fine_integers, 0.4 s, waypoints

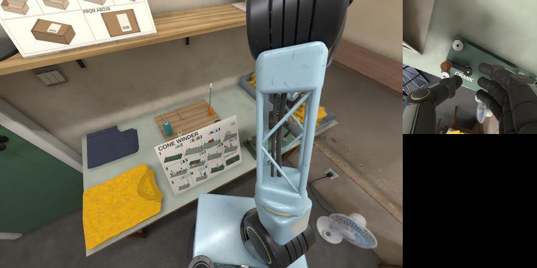R 538 -110 915, 0 0 -100, 80 -60 0, 29, tips 0 -27 176, 30 25 178, 0 25 178, -30 25 178. Base. Camera 14 210 1596, 59 5 -81, 9 -100 0
53809,-11043,91497,28125,13991,-37,2910,0,-2694,17559,3034,2451,17817,0,2546,17815,-3034,2510,17763,0,0,0

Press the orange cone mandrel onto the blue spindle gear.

55027,-10003,92022,28170,13989,-71,3358,0,-2955,17564,3034,2790,17821,0,2764,17817,-3034,2764,17768,5,-2,6
